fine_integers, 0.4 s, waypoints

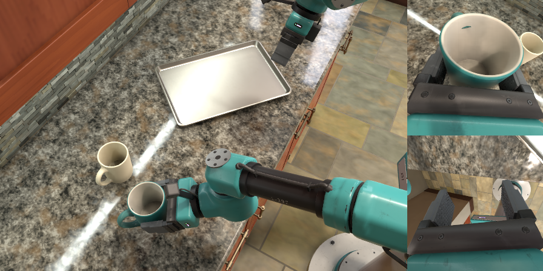R 608 -188 282, 27 34 -90, -17 -91 -39, 76. L 832 223 161, 92 20 -35, 21 -98 -1, 78. Camera 654 508 914, 12 -55 -83, -98 -22 0
60792,-18799,28180,-27277,3051,-3342,7642,83191,22325,16076,-24723,-2512,-17113,7770

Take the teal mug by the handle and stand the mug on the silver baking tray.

61781,-17434,27630,-27732,-275,-3603,7342,82215,20534,15799,-26996,1513,-17102,6773
